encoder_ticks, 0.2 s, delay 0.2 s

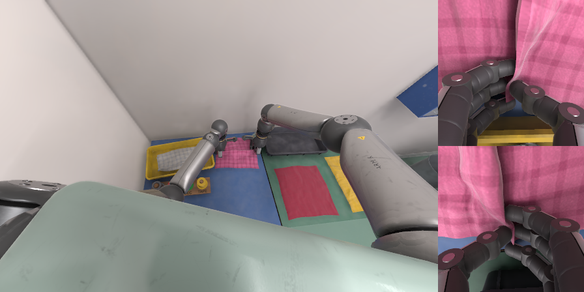R joints 75 7 -117 51 -57 5 125, 600 -102 17, 0 1 -100, 97 25 0, 0, tips 0 -8 140, 23 2 144, 0 10 145, -23 -1 143. L joints 14 -4 -15 80 -2 -94 35, 535 104 17, 1 0 -100, -95 -30 -1, 1, tips 0 7 139, 23 -2 144, 0 -11 145, -23 0 143. Torso joints 866. Base. Camera 122 15 777, 51 11 -85, 22 -98 0
2897,2127,716,2629,1394,2106,3466,0,0,-8,140,23,2,144,0,10,145,-23,-1,143,2209,2005,1873,2959,2027,977,2449,1,0,7,139,23,-2,144,0,-11,145,-23,0,143,866,0,0,2048

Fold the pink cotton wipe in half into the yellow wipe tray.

2895,2125,714,2624,1395,2109,3464,7,0,-16,144,23,3,146,0,8,146,-23,2,146,2210,2005,1874,2956,2026,978,2449,9,0,16,144,23,-4,146,0,-10,146,-23,-4,146,865,0,0,2048
